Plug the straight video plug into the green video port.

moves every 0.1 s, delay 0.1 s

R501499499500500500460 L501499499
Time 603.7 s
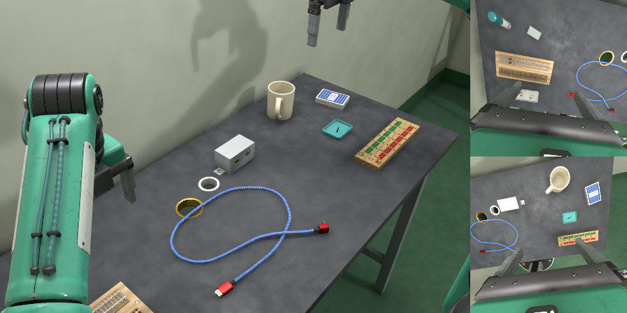C539 R556603485500600500568500574110e643581479 L448630367501600499568500573110e461611283

R498502494500498500460
R493507485500495500460e497493499
R487514474500492500461e494486498
R483518464500488500500e489493499
R480522459500486500500e480501499
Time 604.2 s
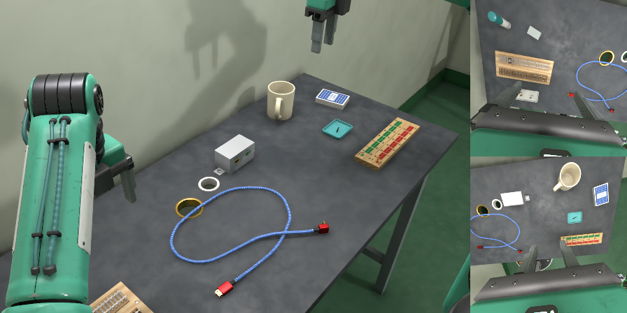C539 R550609475500600500558500581046e640578478 L448630367501600499568500573110e461611283

R480523459500486500500
R480523459500486501500
R479522458499486501500
R480522458499486500500
R480523459500486500500
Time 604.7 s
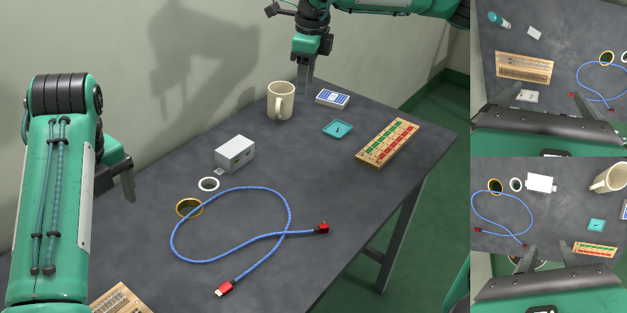C539 R538623452500600500534500594046e626583477 L448630367501600499568500573110e461611283

R480523459500486501500
R480523459500487501500 L501499500
R480522459500487500500e466507490
R480522458499486500500
R480522459500486500500
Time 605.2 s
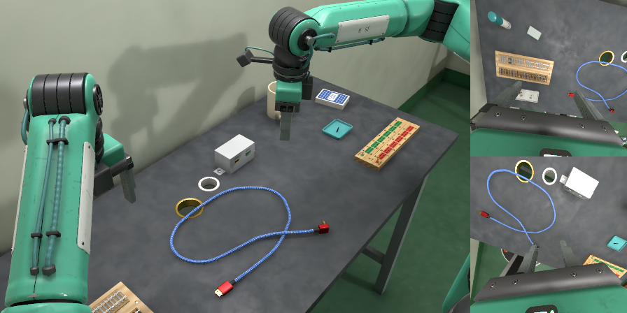C539 R526636430501600500509500600046e608587472 L447630367501600499568500573110e461611283

R480523460500486501500
R480523459500486501500
R480523459500486501500
R480523459500486500500
R480522459499486500500
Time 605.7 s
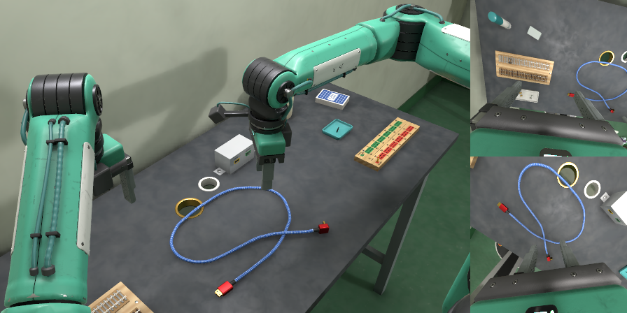C539 R514649407501600501481500598046e588594462 L447630367501600499568500573110e461611283

R480522459499486501500
R480523460500486501500
R481523460500486501500
R480522460500487501500
R481522460500487501500
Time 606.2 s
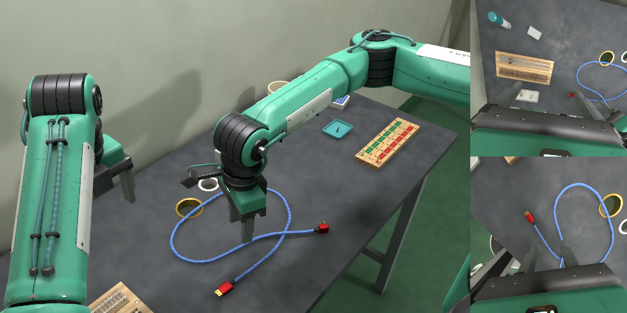C539 R502662385501600500456500590046e571602446 L447630367501600499568500573110e461611283

R480522459500486501500
R483519466500488501500
R489513475500491501500
R494507486500495501500
R498503494
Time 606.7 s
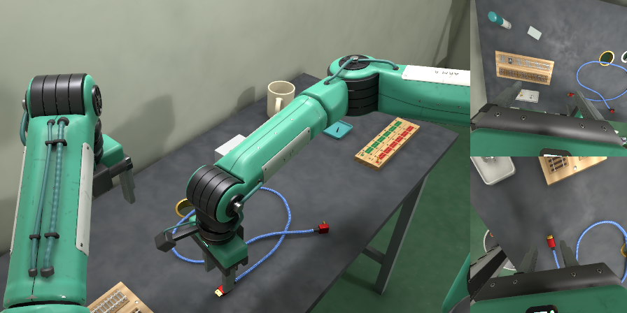C539 R493672369500600500440500580046e561607432 L447630367501600499568500573110e461611283

R500500498499499500500
R501499499
hold
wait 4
R502498501
hold
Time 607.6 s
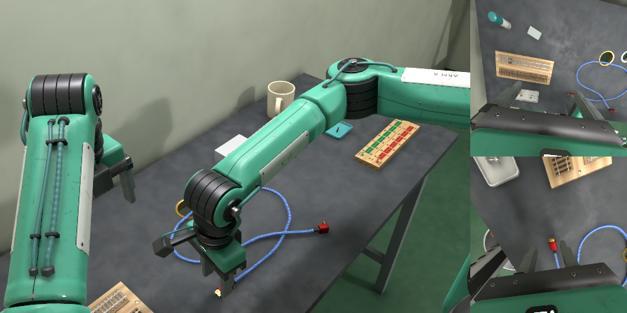C539 R493672368500600500439501579046e561607432 L447630367501600499568500573110e461611283

R502499500
hold
hold
R504504504
R507510509
R509519513
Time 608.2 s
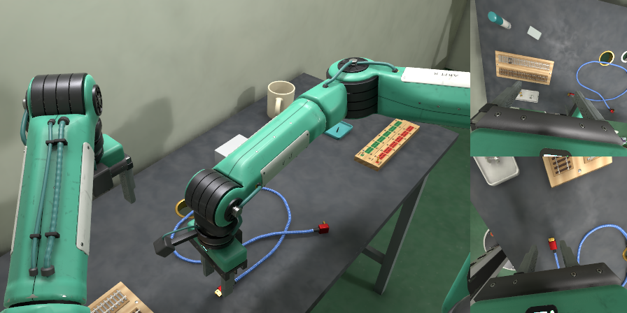C539 R494673370500600500439500579046e562608433 L447630367501600499568500573110e461611283

R509524513
R507522508
R503516502
R501508500
R501503499
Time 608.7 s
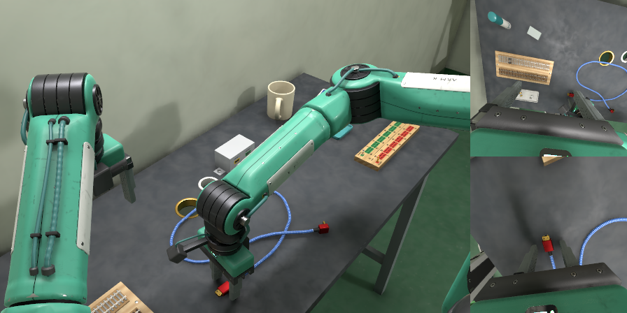C539 R497684374500600500439501579046e564613435 L447630367501600499568500573110e461611283

hold
hold
hold
R501499501500501500460
R500500501500501500460
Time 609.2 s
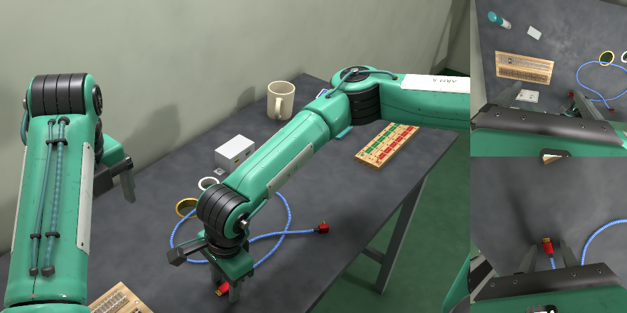C539 R497685374500600500439501580037e564613435 L447630367501600499568500573110e461611283

R500500501500500500464
hold
hold
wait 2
R502491503500504501500
R502483507500508501500
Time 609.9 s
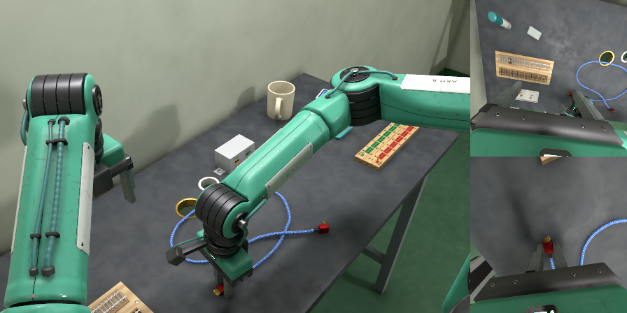C539 R496684374500600500441500581019e565613436 L447630367501600499568500573110e461611283

R503479516500512500500
R504479526500516499500
R505484534500517500500
R506491537500517500500
R506495538500518500500
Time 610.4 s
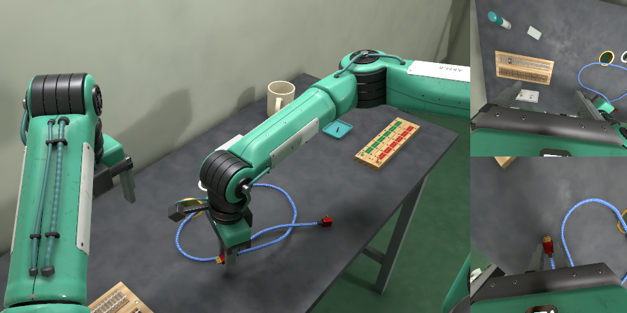C539 R498675389500600500467500594019e571608446 L447630367501600499568500573110e461611283

R507496538501518499500
R509497538501517499500
R510498538500517500500
R512499538500517500500
R513499537500517500500
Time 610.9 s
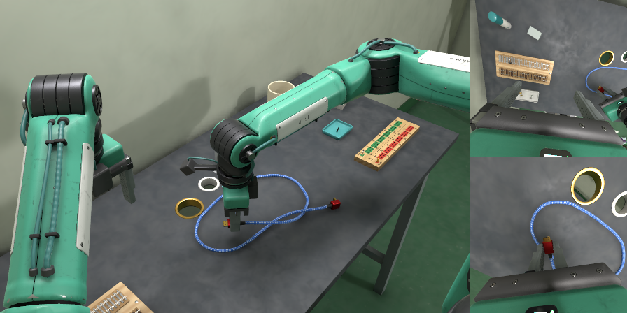C539 R503674410500600500500500600019e583607456 L447630367501600499568500573110e461611283

R515499536500518500500
R516500535500518500500
R517500535500517500500
R518500535500517499500
R519500535500517499500
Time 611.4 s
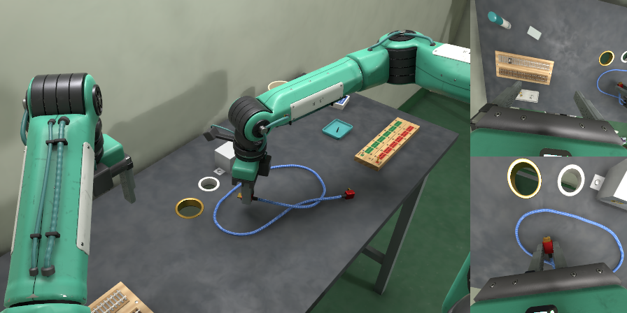C539 R511674430500600500533500594019e596607466 L447630367501600499568500573110e461611283

R518500535501517500500
R517500535501517500500
R516500535500517500500
R513501537500517500500
R509503537500515500500
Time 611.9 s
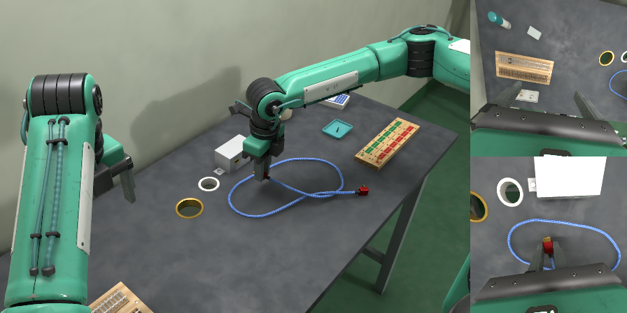C539 R520675450500600500562500578019e609606472 L447630367501600499568500573110e461611283

R503503531500509500500
R498503522
R497502513
R499500506
hold
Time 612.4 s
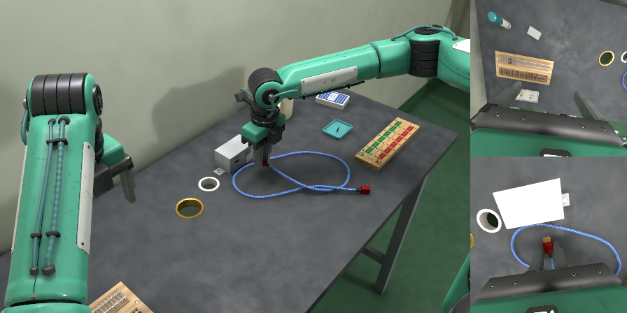C539 R519677461500600500568500573019e611607472 L447630367501600499568500573110e461611283

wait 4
R501499499
hold
hold
R501499499
hold
hold
hold
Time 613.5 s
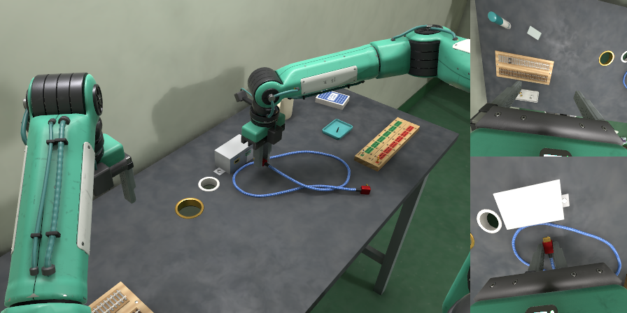C539 R519677461500600500568500573019e611607472 L447630367501600499568500573110e461611283

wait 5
R499500506
R496502513
R495502514
R494501511
R495500507
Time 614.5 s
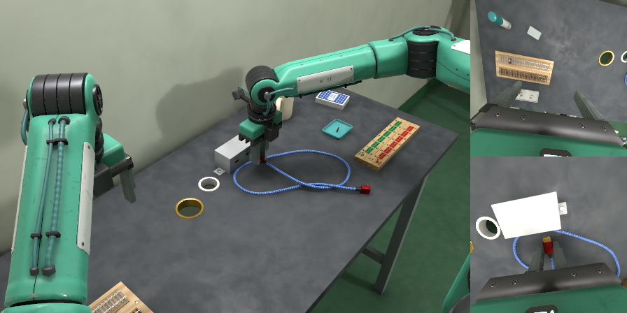C539 R517678466500600500568500573019e609607471 L447630367501600499568500573110e461611283

R497500504
R498501502
R499501502
R499500502
R500500501
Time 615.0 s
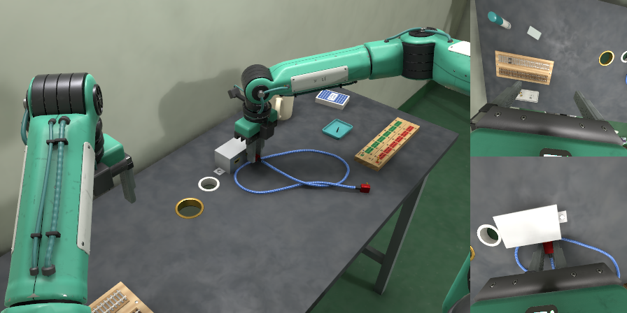C539 R515678468500600500568500573019e607608471 L447630367501600499568500573110e461611283

R500501501
R499501502
R499501502
R499501502
R499501502
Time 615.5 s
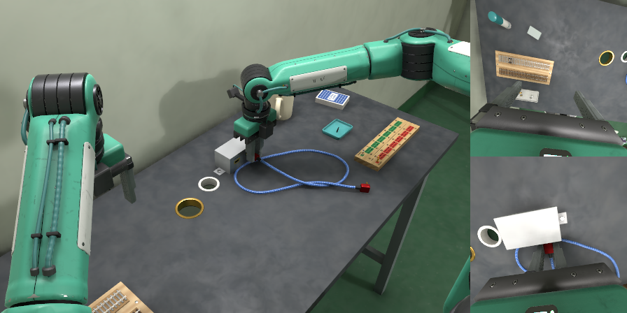C539 R515678468500600500568500573019e607608470 L448630367501600499568500573110e461611283

R499501502
hold
hold
R498500503
R496499504
R495499505
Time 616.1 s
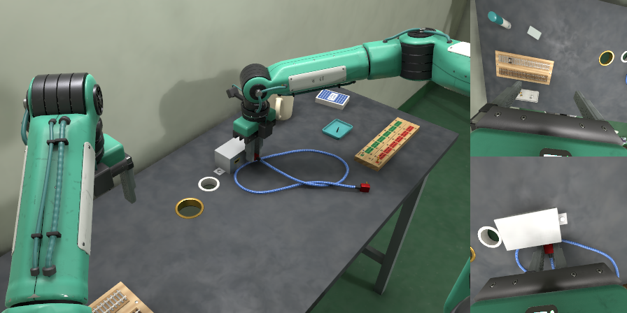C539 R515678468501600499568500573019e606608470 L448630367501600499568500573110e461611283

R494499506
R494499507
R495499506
hold
hold
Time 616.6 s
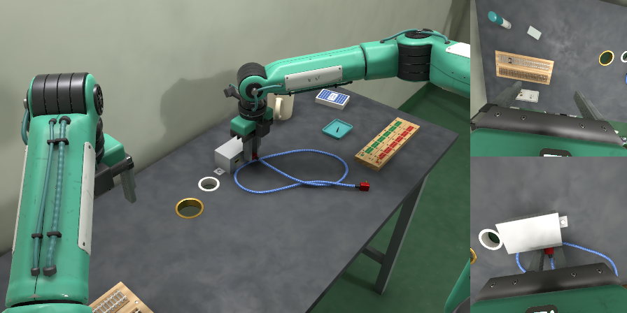C539 R513679469502600499568500573019e604608469 L448630367501600499568500573110e461611283

R498499503
R500499501
R502499499
R503499498
R503499498
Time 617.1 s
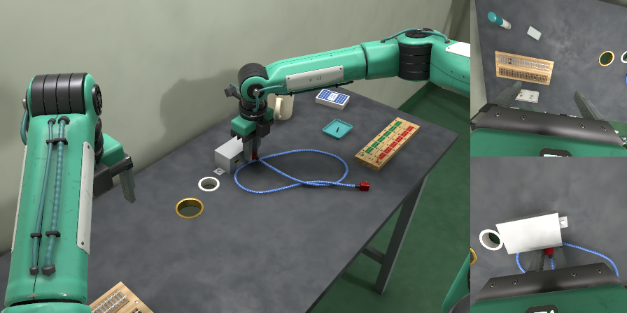C539 R513679469500600500568500573019e606608470 L447630367501600499568500573110e461611283

hold
hold
hold
R502499499500500500500
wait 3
R502499499500500500527
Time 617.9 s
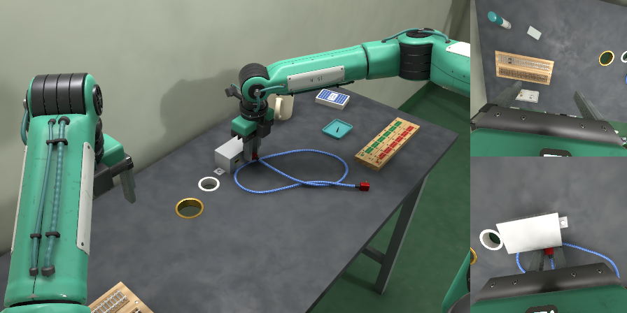C539 R513679469499600500568500573019e606608470 L447630367501600499568500573110e461611283

hold
hold
R501499500
hold
R502493499
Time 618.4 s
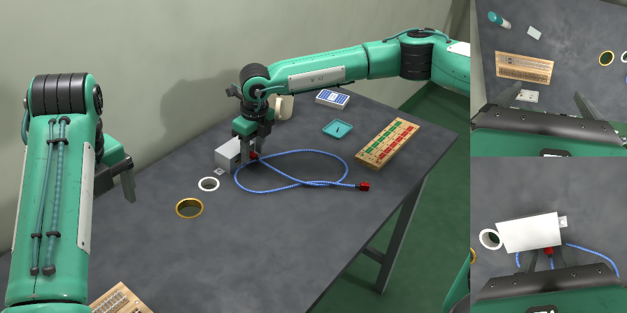C539 R514679469500600500568500573046e606608470 L447630367501600499568500573110e461611283

R504484497
R506473495
R508464494
R509459493
R509459491
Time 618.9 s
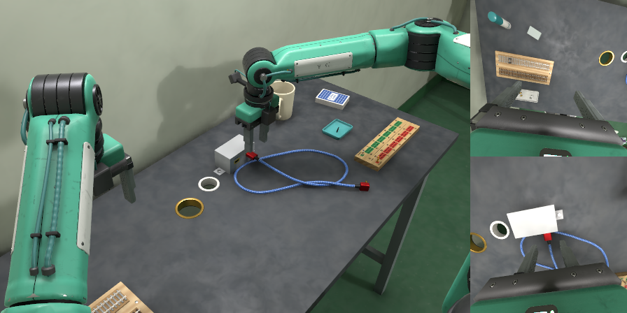C539 R517663467499600500568500573046e610601473 L447630367501600499568500573110e461611283

R509466492500500499500
R508475494
R505486496
hold
hold
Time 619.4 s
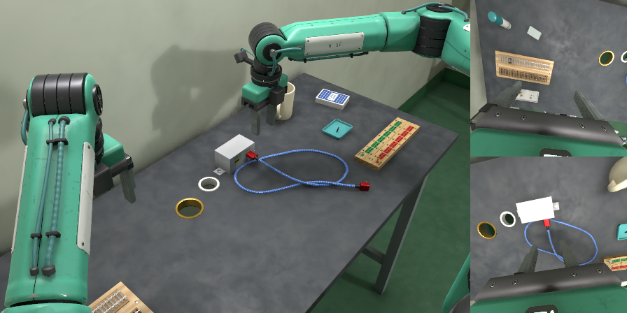C539 R520652464500600500568500573046e612596474 L447630367501600499568500573110e461611283

hold
hold
hold
hold
hold
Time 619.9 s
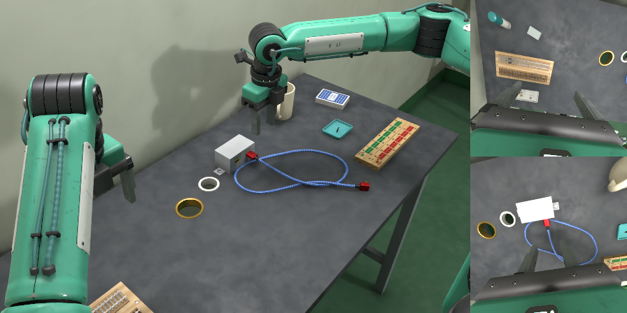C539 R520652464500600500568500573046e612596474 L447630367501600499568500573110e461611283

hold
hold
hold
hold
hold
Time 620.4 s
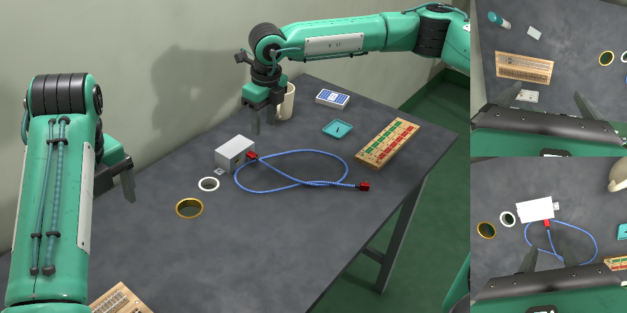C539 R520652464500600500568500573046e612596474 L447630367501600499568500573110e461611283

done
